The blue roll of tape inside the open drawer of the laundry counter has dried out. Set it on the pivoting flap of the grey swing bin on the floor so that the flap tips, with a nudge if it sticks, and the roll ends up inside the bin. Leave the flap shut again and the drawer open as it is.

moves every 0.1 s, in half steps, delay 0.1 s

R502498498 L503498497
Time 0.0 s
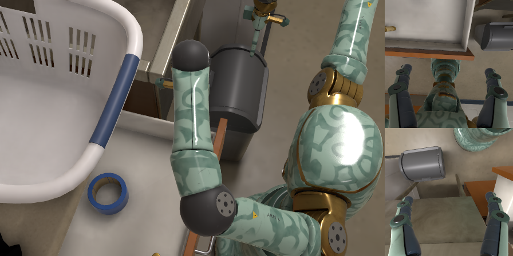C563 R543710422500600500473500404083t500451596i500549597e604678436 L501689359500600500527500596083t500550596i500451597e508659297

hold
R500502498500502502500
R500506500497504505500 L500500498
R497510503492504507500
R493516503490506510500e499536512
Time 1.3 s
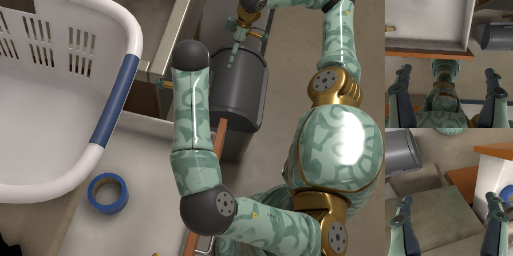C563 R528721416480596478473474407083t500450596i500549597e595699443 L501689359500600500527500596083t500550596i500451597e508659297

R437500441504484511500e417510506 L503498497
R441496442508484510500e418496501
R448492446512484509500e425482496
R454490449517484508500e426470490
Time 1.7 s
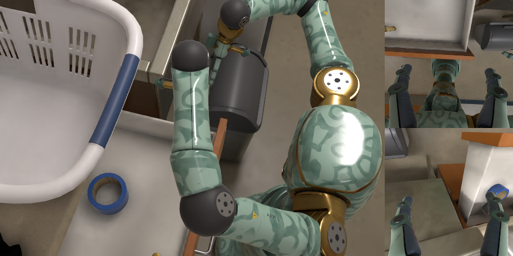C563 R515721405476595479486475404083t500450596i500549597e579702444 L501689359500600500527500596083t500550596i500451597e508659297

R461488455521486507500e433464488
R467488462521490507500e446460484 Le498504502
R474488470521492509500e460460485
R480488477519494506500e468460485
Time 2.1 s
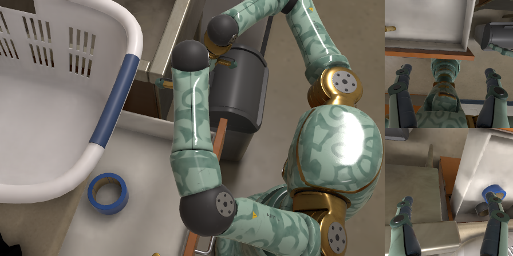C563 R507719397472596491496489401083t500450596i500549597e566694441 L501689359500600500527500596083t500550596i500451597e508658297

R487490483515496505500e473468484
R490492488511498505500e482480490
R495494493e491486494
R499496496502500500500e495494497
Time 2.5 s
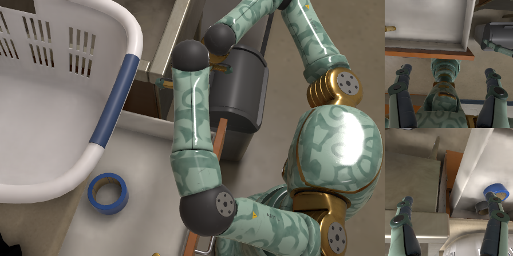C563 R504718394469595500499499400083t500450596i500549597e561688438 L501689359500600500527500596083t500550596i500451597e508659298

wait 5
R503498497
hold
R503496497
hold
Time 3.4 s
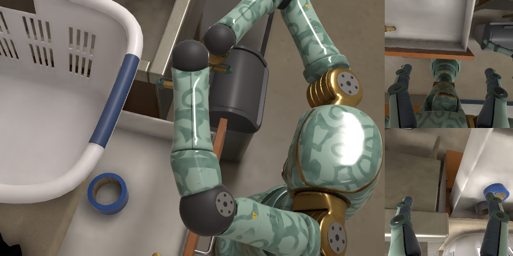C563 R504718394469595500499500400083t500450596i500549597e560687438 L501689359500600500527500596083t500550596i500451597e508659298

hold
R492508482501500504500t500504500i500494500 L504502474502500502500
R481516465501500506500t500512500i500488500 L505504450503500505500
R472524449502500509500t500512500i500489500 L504506427503500507500
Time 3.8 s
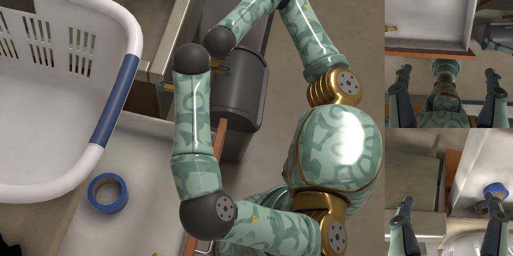C563 R502719391467595500499500400081t500453597i500545597e559687438 L501690356499600500527500596083t500550596i500451597e508659296

R464530439501500513500t500510499i500490499 L502506416502500509500
R458534429501500516500t500507500i500489500 L498508407502500509500
R454538420501500516500t500505500i500489500 L493510400502500509500e515522405
R451542416501500516500t500505500i500495500 L485510399502500509500e520528406
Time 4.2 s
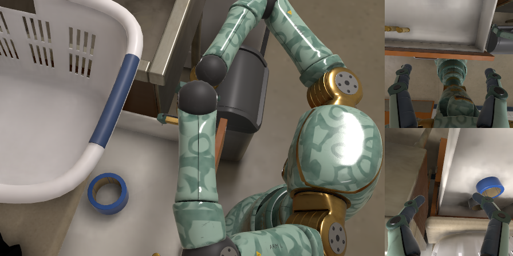C563 R494725378459591501499500400054t500466597i500531597e548688432 L501692338493600502527500596083t500550596i500451597e509661278

R451542416500500518500t500505500i500496500 L481508400502500509500
R450542418500500520500t500504500i500499500 L480508402503500507500
R450542420500500520500t500505500i500483497e438520429 L480508406501500506500
R450542420500498518500t500501500i500498500 L479508409501500506500
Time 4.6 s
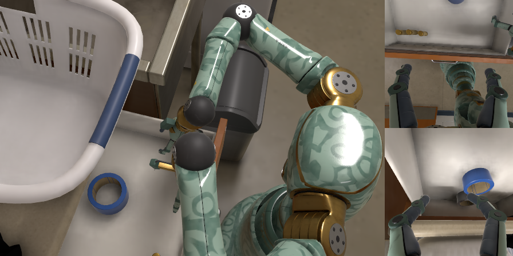C563 R483735360447585501499500400044t500472597i500526597e532691419 L497694317487599504527499596083t500550596i500451597e514669259

R452540420501498516500t500505499i500493499 L481508416501500506500
R455538425501500515500t500501500i500506501 L484506425501500506500
R458536429501500515500 L486506433501500506500
R463532437499500512500 L488504444501500504500
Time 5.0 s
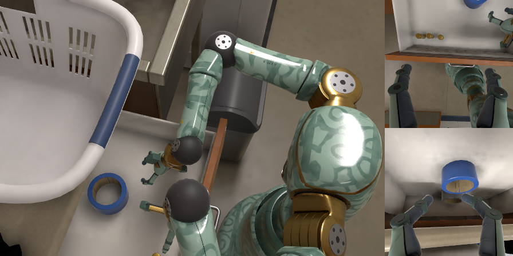C563 R472743343438578501499501400035t500475596i500521597e521697403 L492696299483598505527500596083t500550596i500451597e521678246

R467528444499500512500i500503500 L490504453501500504500
R471524453500500510500 L492502461
R476520460500500508500 L495502468500500502500
R482516470501500506500 L498500483500500502500
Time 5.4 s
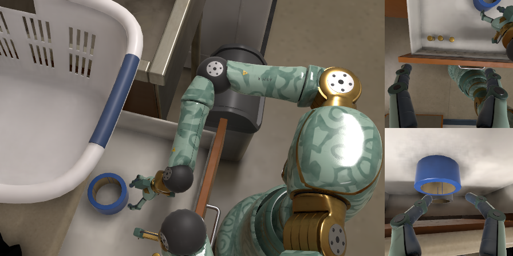C563 R465749332432573501499501400040t500474597i500525597e517703390 L490697289481598506527499596083t500550596i500451597e525684240

R487512477501500506500
R494506489499500504500
R498500498
hold
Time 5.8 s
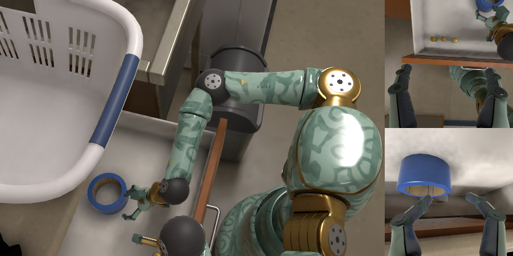C563 R462752327429571501499501400040t500474597i500525597e516706384 L489697288480598506527500596083t500550596i500451597e526686239

hold
L504498501
hold
R503498503
R503498505 L505496503
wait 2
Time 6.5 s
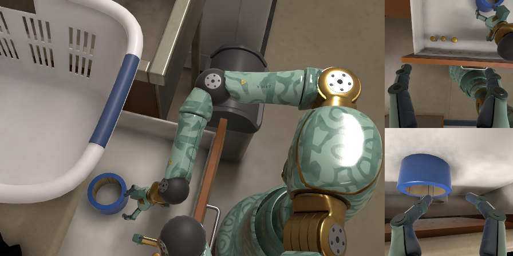C563 R462752328429571501499501400040t500474597i500525597e516706384 L489697288480598506527500596083t500550596i500451597e526686239

L504498501
hold
R498504502
R483516502
R471526502
R463534502
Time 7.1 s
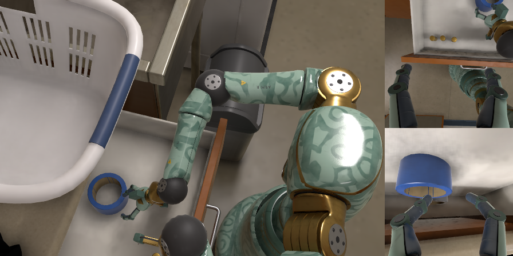C563 R460753328429571501499501400040t500474597i500525597e516707383 L490697288480598506527500596083t500550596i500451597e527686239

R462534504e500520471
R467532503
R473526502
R481520502
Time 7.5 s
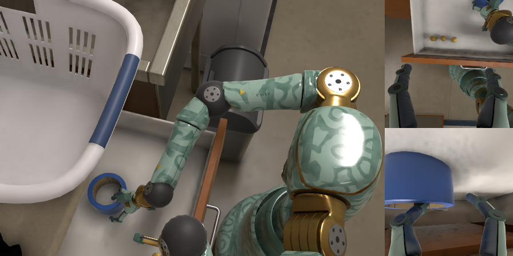C563 R452761328429571501499501400040t500474597i500525597e516712378 L490697288480598506527500596083t500550596i500451597e527686239

R489512502
hold
hold
R502498502
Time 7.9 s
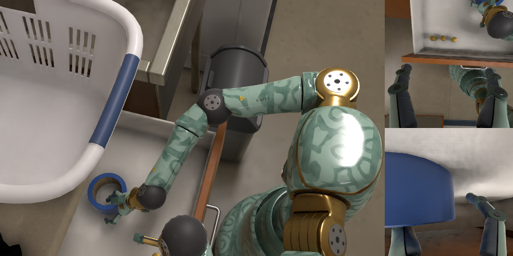C563 R449764328429571501499501400040t500474597i500525597e517714375 L490697288480598506527500596083t500550596i500451597e527686239

hold
hold
Rt500505500i500495500
hold
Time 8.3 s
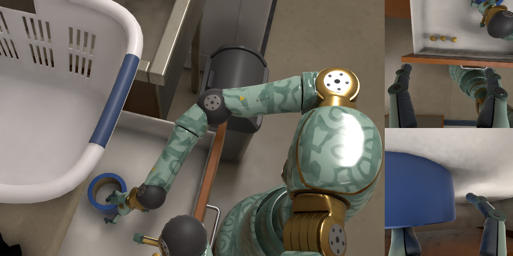C563 R448764328429571501499501400040t500475597i500525597e517714375 L490697288480598506527500596083t500550596i500451597e526686239

Rt500505500i500495500
Rt500505500i500495500
Rt500505500i500495500
Rt500506500i500495500
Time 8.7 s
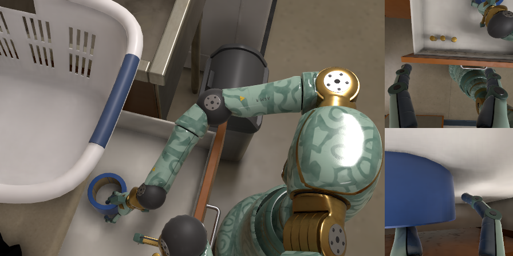C563 R448764328429571501499501400027t500481597i500519597e517714375 L490697288480598506527500596083t500550596i500451597e527686239

Rt500506500i500495500
Rt500506500i500495500
Rt500506500i500495500
Rt500506500i500495500
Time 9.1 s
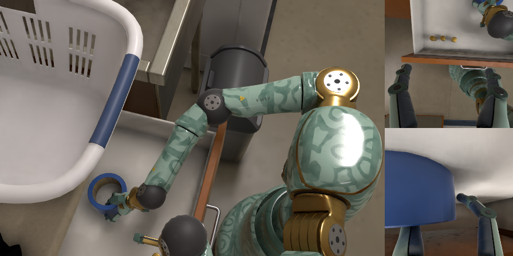C563 R448764328429571501499501400015t500488597i500514597e517714375 L490697288480598506527500596083t500550596i500451597e527686239

Rt500501500i500494500
Ri500494500
Rt500506497i500493497
Rt500517492i500480488
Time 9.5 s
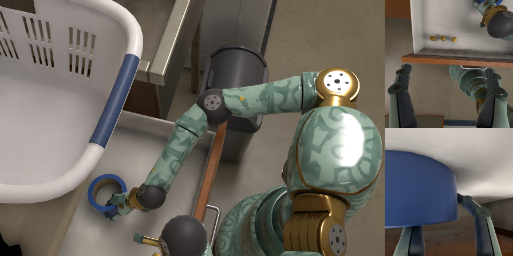C563 R448764328429571501499501400009t500490597i500509598e517714375 L490697288480598506527500596083t500550596i500451597e527686239

Rt500520489i500476484
Rt500518490
hold
hold
R510482500
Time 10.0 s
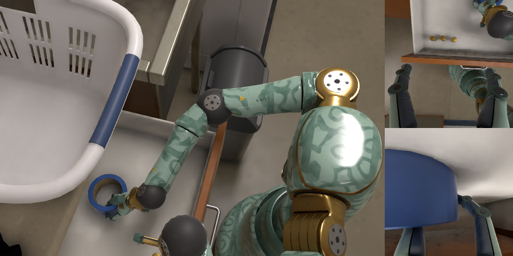C563 R448764328429571501499501400005t500492596i500508596e517714375 L490697288480598506527500596083t500550596i500451597e527686239

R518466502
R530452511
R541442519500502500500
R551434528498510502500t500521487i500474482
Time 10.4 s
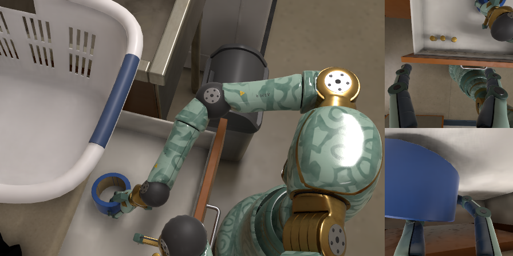C563 R452758329429571501499500400005t500492596i500508596e516710379 L490697288480598506527500596083t500550596i500451597e527686239

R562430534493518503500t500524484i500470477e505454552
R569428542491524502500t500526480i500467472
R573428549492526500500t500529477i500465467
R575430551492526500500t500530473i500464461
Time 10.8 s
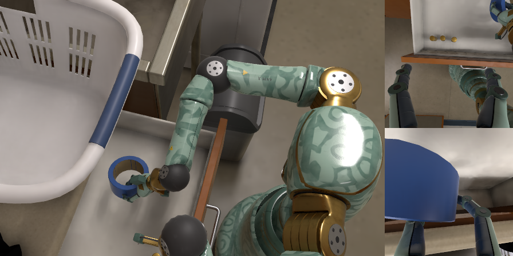C563 R464744336429570506488496401004t500492596i500508596e517701391 L490697288480598506527500596083t500550596i500451597e527686239

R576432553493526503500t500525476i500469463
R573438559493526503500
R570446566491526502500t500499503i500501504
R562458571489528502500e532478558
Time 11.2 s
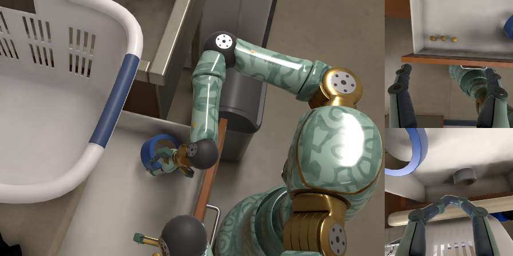C563 R479730347430570516469491405000t500498594i500502593e521694402 L490697288480598506527500596083t500550596i500451597e527686239

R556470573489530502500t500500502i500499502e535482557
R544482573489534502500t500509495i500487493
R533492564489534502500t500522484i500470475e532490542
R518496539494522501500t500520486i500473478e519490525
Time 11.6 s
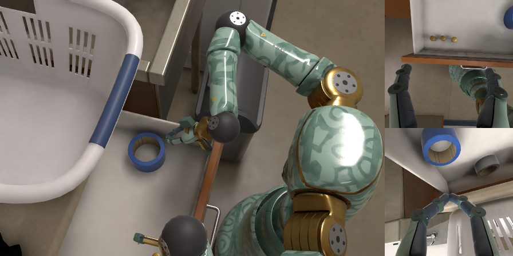C563 R491724363434570525450483415000t500496597i500504597e528690414 L490697288480598506527500596083t500550596i500451597e527686239

Rt500511494i500483490
Rt500502499i500495498
R502500500t500502499
R495510495502500498500t500497499i500500499
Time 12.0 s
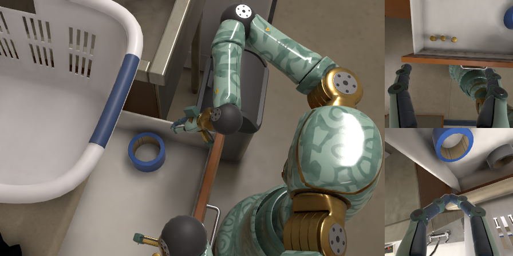C563 R493723368436571529442480421000t500497596i500504597e531689417 L490697288480598506527500596083t500550596i500451597e527686239

R486524487505502497500t500487501i500512501
R476540476507504495500t500479500i500522500
R469550471509504496500t500480500i500521500
R466556466510504494500t500488499
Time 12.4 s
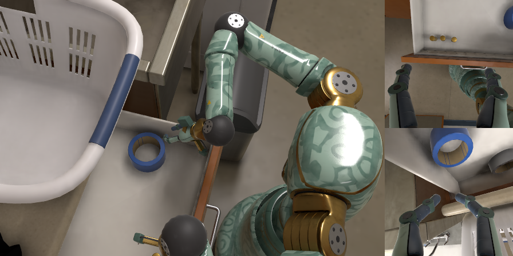C563 R489730364439571534440485422025t500481597i500517597e527691413 L490697288480598506527500596083t500550596i500451597e527686239

R464558466510504494500t500496500
R468556468510504494500i500502500
R471550471509504496500
R475542476507504495500
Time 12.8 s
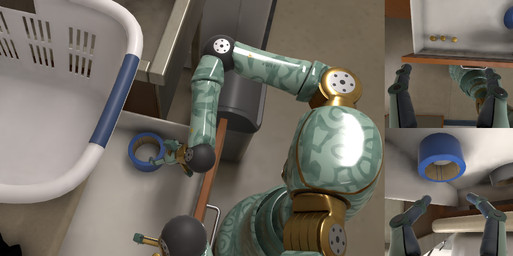C563 R481742357443571541437494423042t500473596i500526597e520698401 L490697288480598506527500596083t500550596i500451597e527686239

R478536479507502495500t500501500i500499500
R483530482505502497500
R488522487504502499500
R493512494
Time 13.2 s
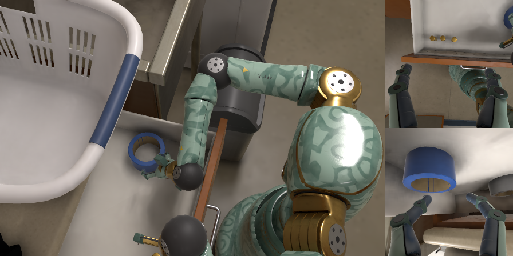C563 R476750353446571545435499424041t500474596i500526597e517703393 L490697288480598506527500596083t500550596i500451597e527686239

R498504498
hold
hold
R492512510
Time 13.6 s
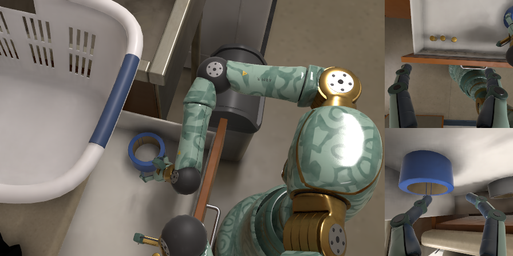C563 R476751352446571546435500424040t500474596i500525597e517704391 L490697288480598506527500596083t500550596i500451597e527686239

R480526518e502508502
R475536523
R472538525
R475536523
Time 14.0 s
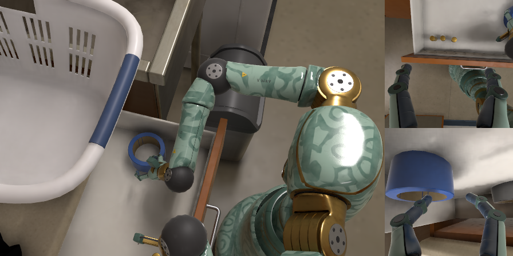C563 R471757356446571546435500424040t500474596i500525597e517706391 L490697288480598506527500596083t500550596i500451597e527685239

R477530520
R482522515
R487516512
R494508507
